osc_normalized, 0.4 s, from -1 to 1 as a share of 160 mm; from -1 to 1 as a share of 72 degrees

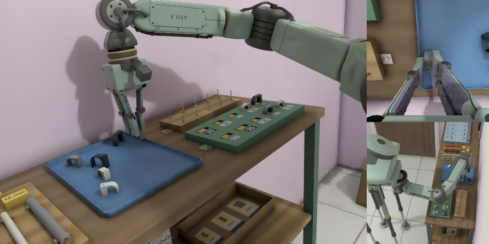R 701 188 49, -1 0 -100, 4 100 0, 12. Base. Camera 150 525 268, 71 -62 -33, -68 -72 -13

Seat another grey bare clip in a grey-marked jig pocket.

[-0.211, -0.489, 0.173, -0.004, 0.000, -0.419, 0.89, 0.000, 0.000, 0.000]
